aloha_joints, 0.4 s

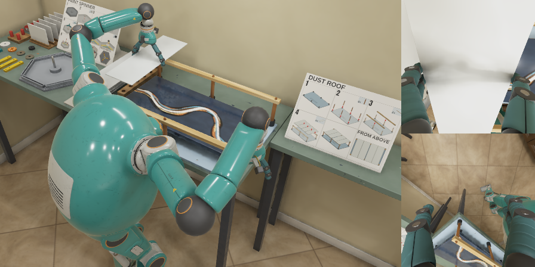R joints 108 134 -66 127 -57 107 45, 216 -442 1136, 0 0 -100, -93 37 0, 126, tips 0 -75 146, 12 74 147, -12 74 147. L joints 75 94 -43 95 -79 103 -47, 438 447 1064, 0 0 -100, 34 -94 0, 126, tips 0 84 140, 12 -83 141, -12 -83 142. Torso joints 459. Base. Camera -407 -956 2000, 49 58 -65, 78 -62 3
[1.302, 1.638, -0.747, 1.660, -1.379, 1.804, -0.817, 1.00, 0.000, 0.084, 0.140, 0.012, -0.083, 0.141, -0.012, -0.083, 0.142, 1.877, 2.341, -1.146, 2.219, -0.994, 1.873, 0.784, 1.00, 0.000, -0.075, 0.146, 0.012, 0.074, 0.147, -0.012, 0.074, 0.147, 0.459, 0.000, 0.000, 0.000]

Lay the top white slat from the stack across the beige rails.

[1.458, 1.442, -0.812, 1.763, -1.394, 1.849, -0.518, 1.00, 0.000, 0.064, 0.148, 0.012, -0.068, 0.147, -0.012, -0.067, 0.148, 1.877, 2.342, -1.148, 2.220, -0.994, 1.872, 0.782, 1.00, 0.000, -0.075, 0.146, 0.012, 0.074, 0.146, -0.012, 0.073, 0.146, 0.459, 0.000, 0.000, 0.000]
